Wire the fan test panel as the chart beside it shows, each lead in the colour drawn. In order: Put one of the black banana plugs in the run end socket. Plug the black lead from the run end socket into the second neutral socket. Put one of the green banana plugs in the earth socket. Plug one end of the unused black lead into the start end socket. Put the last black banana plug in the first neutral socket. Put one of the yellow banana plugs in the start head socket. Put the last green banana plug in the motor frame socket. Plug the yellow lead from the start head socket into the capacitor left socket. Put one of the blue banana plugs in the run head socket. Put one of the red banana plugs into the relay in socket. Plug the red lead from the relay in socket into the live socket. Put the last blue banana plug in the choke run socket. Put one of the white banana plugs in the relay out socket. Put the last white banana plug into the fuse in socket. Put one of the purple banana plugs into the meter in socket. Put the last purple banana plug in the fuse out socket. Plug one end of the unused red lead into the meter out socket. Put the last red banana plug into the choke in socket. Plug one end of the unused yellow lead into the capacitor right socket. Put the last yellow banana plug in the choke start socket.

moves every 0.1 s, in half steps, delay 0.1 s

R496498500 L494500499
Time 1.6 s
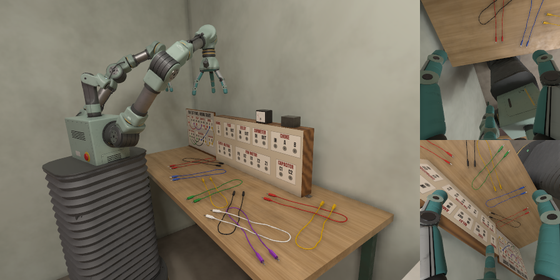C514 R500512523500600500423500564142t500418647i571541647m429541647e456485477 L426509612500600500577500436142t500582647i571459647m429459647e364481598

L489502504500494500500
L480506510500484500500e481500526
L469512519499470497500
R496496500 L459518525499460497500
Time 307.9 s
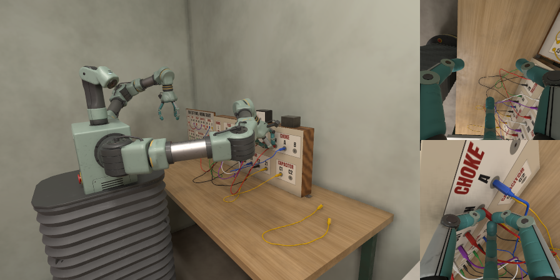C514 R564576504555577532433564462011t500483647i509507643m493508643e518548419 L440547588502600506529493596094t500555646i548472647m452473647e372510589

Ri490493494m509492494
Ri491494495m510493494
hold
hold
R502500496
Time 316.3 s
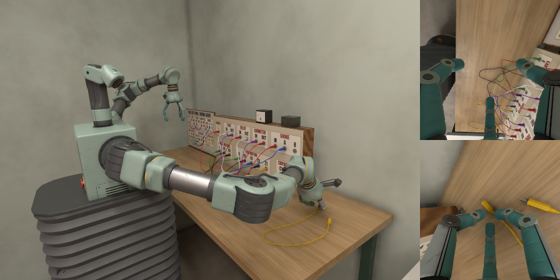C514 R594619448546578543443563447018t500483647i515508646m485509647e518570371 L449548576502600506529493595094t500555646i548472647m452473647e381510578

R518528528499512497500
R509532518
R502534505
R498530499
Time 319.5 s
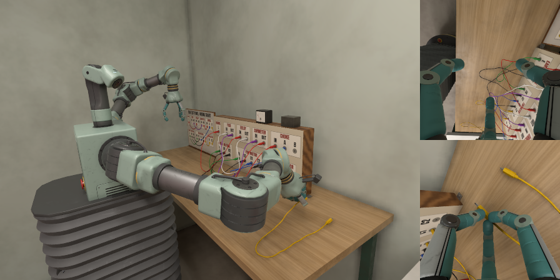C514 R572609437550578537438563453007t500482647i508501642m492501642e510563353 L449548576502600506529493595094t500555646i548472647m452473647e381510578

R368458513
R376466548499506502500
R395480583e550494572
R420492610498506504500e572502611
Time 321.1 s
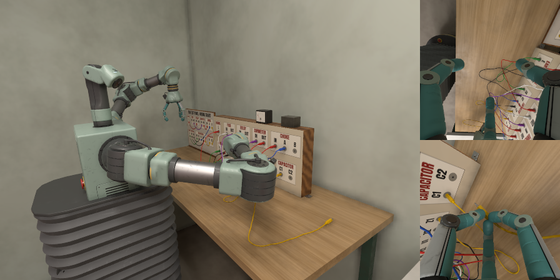C514 R550606470552580531432560458007t500482647i508501642m492501642e523563381 L449548576502600506529493595094t500555646i548472647m452473647e381510578

R536506521502500496500
R560510537
R574514546504500495500
R575514546
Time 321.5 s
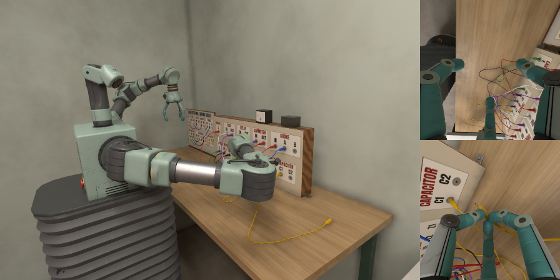C514 R556607474553579531432561459007t500482647i508501642m492501642e523564384 L449548576502600506529493595094t500555646i548472647m452473647e381510578

R569512541503502495500
R554508532503502495500
R540504523503500495500
R523502513
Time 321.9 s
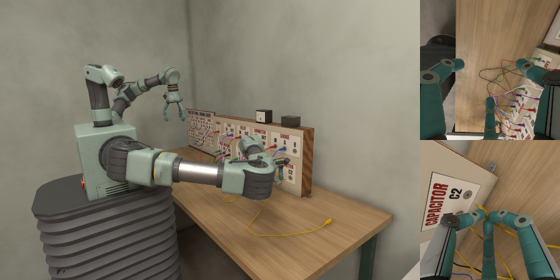C514 R567610481555577532434563460007t500482647i508501642m492501642e524567391 L449548576502600506529493595094t500555646i548472647m452473647e381510578

hold
R502498501501500498500
hold
hold
hold
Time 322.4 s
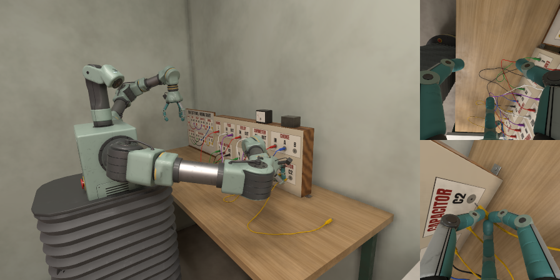C514 R570610482556576533435565460007t500482647i508501642m492501642e524568393 L449548576502600506529493595094t500555646i548472647m452473647e381510578

R503498499
R508498502502502501500
R512498503
R513498506
R512496508
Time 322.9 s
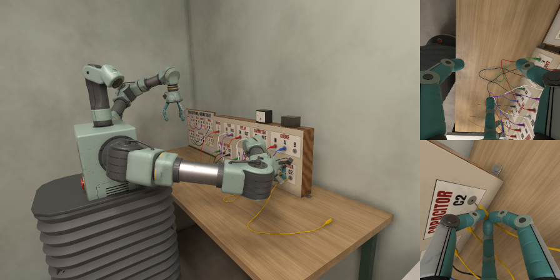C514 R571610482556576533434564461007t500482647i508501642m492501642e524568394 L449548576502600506529493595094t500555646i548472647m452473647e381510578

R512496508
R512494508
R514494507
R516492508
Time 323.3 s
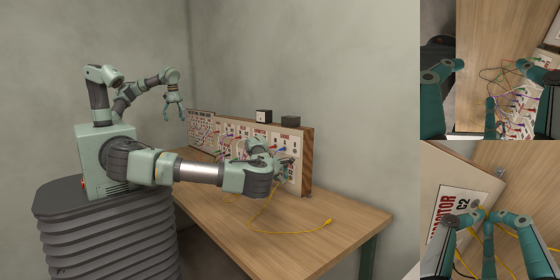C514 R573610484555577533434564461007t500482647i508501642m492501642e525568396 L449548576502600506529493595094t500555646i548472647m452473647e381510578

R518492508
R522492510i490496494m510496494
R520492509
R522490510m510494494
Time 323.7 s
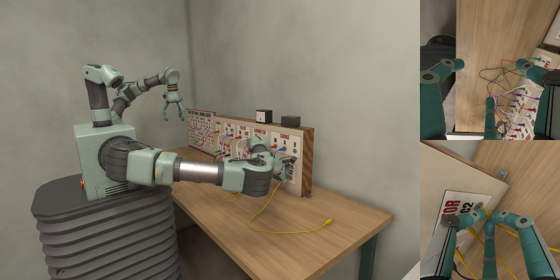C514 R575610485555577533434564461008t500483647i508505642m492505643e525568397 L449548576502600506529493595094t500555646i548472647m452473647e381510578

R522490510i490492493m510492493
Ri490493494m510493494
hold
hold
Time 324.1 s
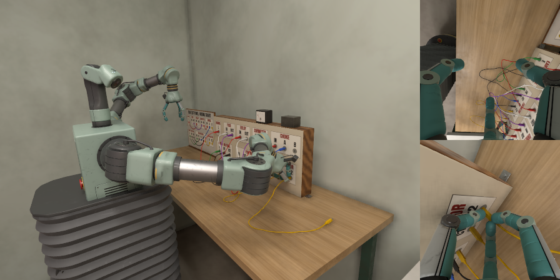C514 R577609486555577533433564461010t500483647i508507643m492507643e525567399 L449547576502600506529493595094t500555646i548472647m452473647e381510578

hold
R501500498
R494500495
R492502494
hold
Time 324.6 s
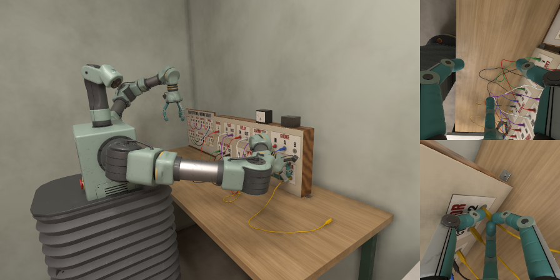C514 R576609486555577533434564461009t500483647i508506643m492506643e525567399 L449548576502600506529493595094t500555646i548472647m452473647e381510578

hold
hold
hold
hold
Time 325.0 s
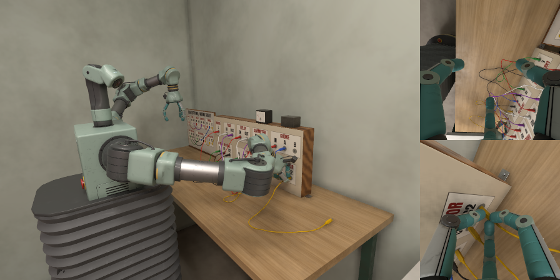C514 R576609485555577533434564461007t500483647i508503642m492503642e525568398 L449548576502600506529493595094t500555646i548472647m452473647e381510578

R498494499i508507505m492507505
R497492496i509508506m490508506
R494492495i510508506m489508506
R486490491i504503502m495503502
R473488483i500499499m501499499
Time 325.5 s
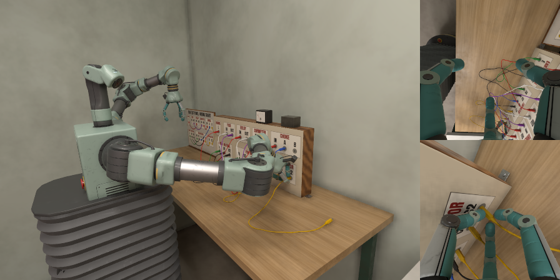C514 R576609485556576533434565461021t500483647i516510648m484510648e525567398 L449548576502600506529493595094t500555646i548472647m452473647e381510578

R458484472500498500500i498498498
R444484449
R435484427
R433484402499498502500
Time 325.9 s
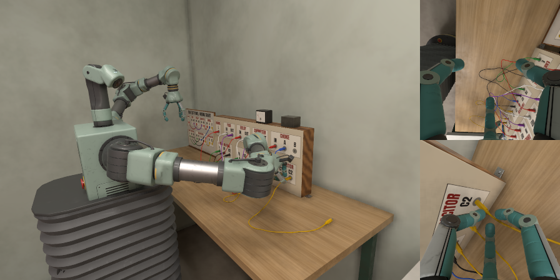C514 R570607481555576533434565461020t500483647i515509646m484509647e524566392 L449548576502600506529493595094t500555646i548472647m452473647e381510578

R435482383
R439480372
R443480367499498502500
R448480365
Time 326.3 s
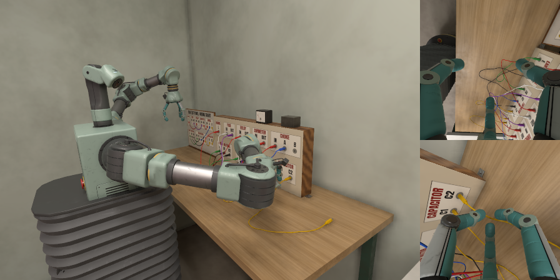C514 R559604464555577534435564460019t500483647i515509646m485509647e520564374 L449548576502600506529493595094t500555646i548472647m452473647e381510578

R460482364
R479484362499498502500
R503488362
R537492369
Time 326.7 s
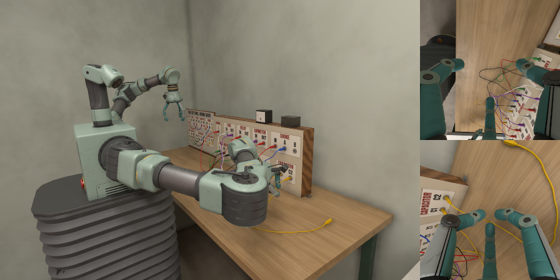C514 R553602442554577534434564460019t500483647i515509646m485509647e510560353 L449548576502600506529493595094t500555646i548472647m452473647e381510578

R568498384500498500500
R595512405
R611526433500498500500
R616546468
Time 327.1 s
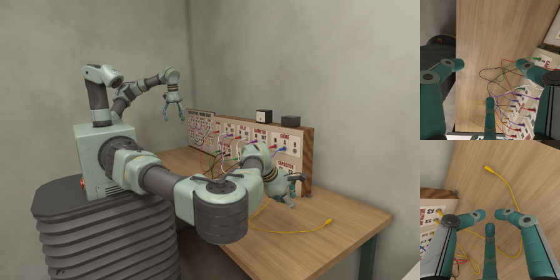C514 R561602422553577534434563459019t500483647i515509646m485509647e499557339 L449547576502600506529493595094t500555646i548472647m452473647e381510578

R610562501498498499500
R595568523498498499500
R577566534
R557552533e540524556
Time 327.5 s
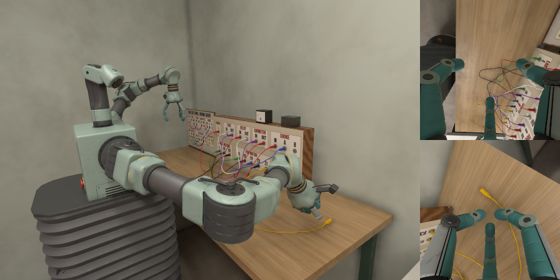C514 R580611420552578535435563458019t500483647i515509646m485509647e504561345 L450548576502600506529493595094t500555646i548472647m452473647e381510578

R540538528
R524520516499498497500
hold
hold
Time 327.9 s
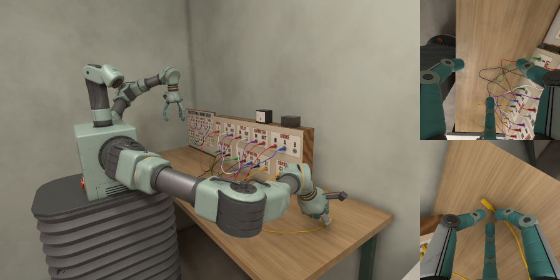C514 R588619424552578535435563457019t500483647i515509646m485509647e509565352 L450548576502600506529493595094t500555646i548472647m452473647e381510578

R497498501500500500500
hold
hold
R515508511
R530520521500498500500
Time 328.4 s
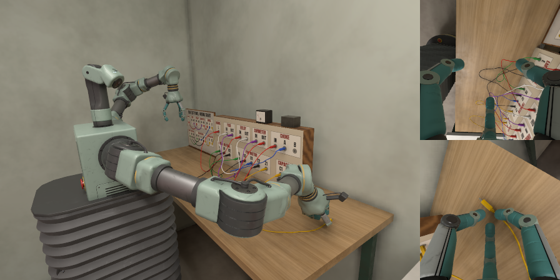C514 R589619424552578535435563457019t500483647i515509646m485509647e510565353 L449548576502600506529493595094t500555646i548472647m452473647e381510578

R527528522
R516532514
R504532506500500500500
R498530499
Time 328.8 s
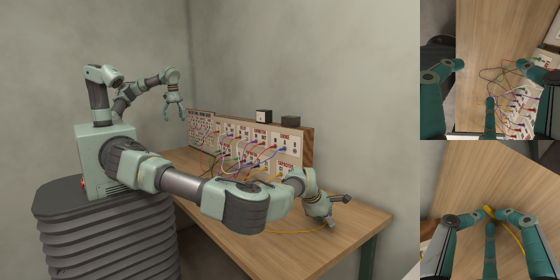C514 R593624428552578536436563456019t500483647i515509646m485509647e512567358 L450548576502600506529493595094t500555646i548472647m452473647e381510578

R496520498
Ri500501501
Ri500503502
Ri500505502m500505502
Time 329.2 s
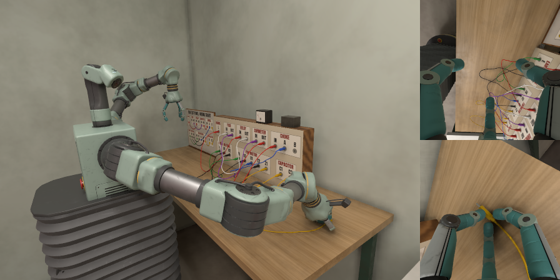C514 R593626427552577536436563457016t500483647i515505645m485505645e512569358 L449547576502600506529493595094t500555646i548472647m452473647e381510578

Rm500506502
Ri502507502m499507502
Ri481493489m519493489
Ri481492488
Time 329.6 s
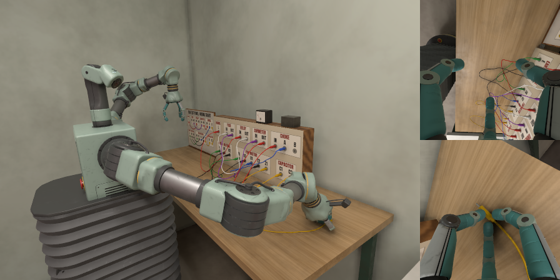C514 R593626427552577536436563457015t500483647i514505645m486505645e512569358 L449548576502600506529493595094t500555646i548472647m452473647e381510578

Ri485493491m515493491
Ri490499495m510499495
hold
hold
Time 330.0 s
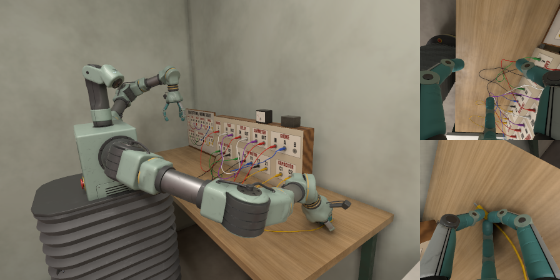C514 R593628427552578536436563457007t500482647i508500641m492500641e512569358 L450548576502600506529493595094t500555646i548472647m452473647e381510578

Ri491500496m509501496
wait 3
R498490499
R496476498
R489458495
R476442489
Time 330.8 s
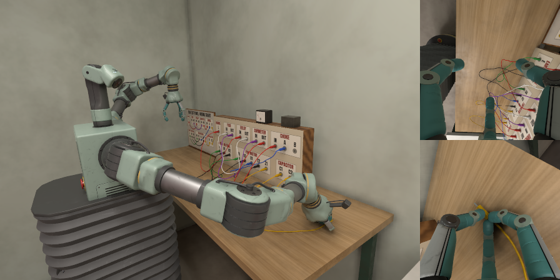C514 R593627427552578535435563456007t500482647i508501642m492501642e512569358 L450548576502600506529493595094t500555646i548472647m452473647e381510578

R456434475500502500500
R436428463
R417424455499502502500
R404418455
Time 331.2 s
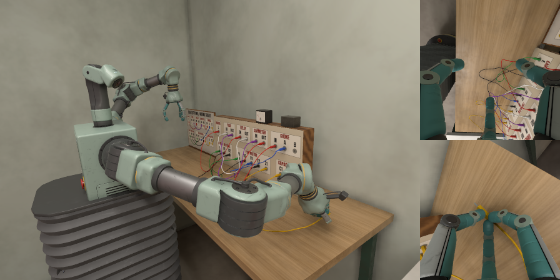C514 R588617424552578535435563457006t500482647i508501642m492501642e509564352 L450548576502600506529493595094t500555646i548472647m452473647e381510578

R395414469
R391410488499502502500
R393408516
R400408539
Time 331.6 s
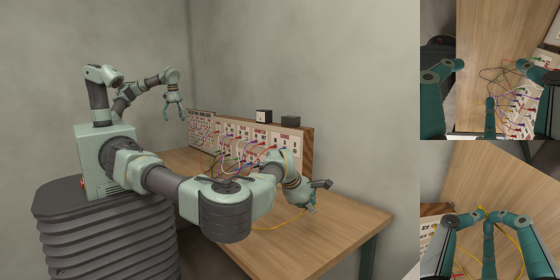C514 R572604418552578534434562457006t500482647i508501642m492501642e500558341 L449547576502600506529493595094t500555646i548472647m452473647e381510578

R412408560499500502500
R423410579499500502500
R444414595499502502500
R466420610e576468602
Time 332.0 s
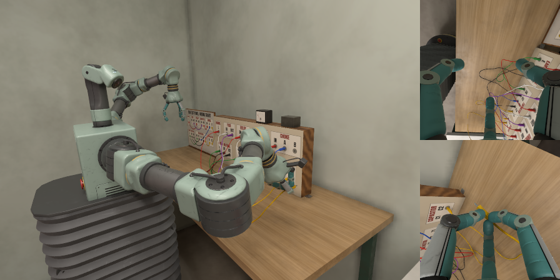C514 R557589427552579534434562458006t500482647i508501642m492501642e502555342 L449548576502600506529493595094t500555646i548472647m452473647e381510578

R490428621499502502500
R509434626
R524444628
R537454628
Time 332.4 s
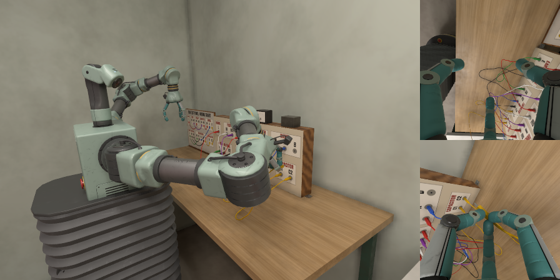C514 R554578445551579533433561458006t500482647i508501642m492501642e514549359 L450548576502600506529493595094t500555646i548472647m452473647e381510578

R547466626500502500500
R557480619
R560502599500502500500
R557522571
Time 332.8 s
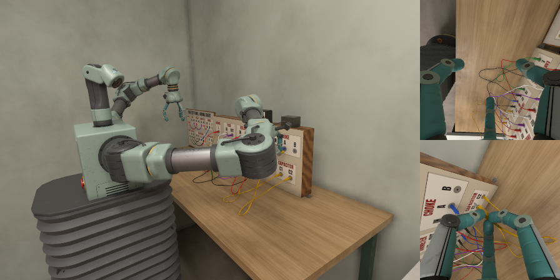C514 R561572466551580532432560458006t500482647i508501642m492501642e523545381 L449548576502600506529493595094t500555646i548472647m452473647e381510578

R549530545500502500500
R538526527
R523516513
R511506505
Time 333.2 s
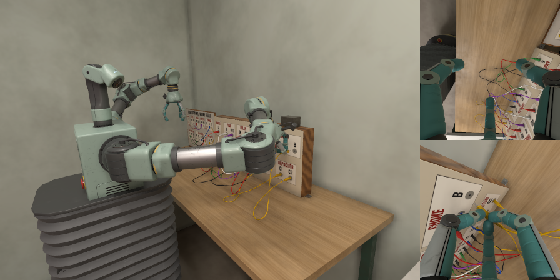C514 R570576476551580531431559459006t500482647i508501642m492501642e525548392 L449548576502600506529493595094t500555646i548472647m452473647e381510578

hold
hold
hold
R504500502503502495500
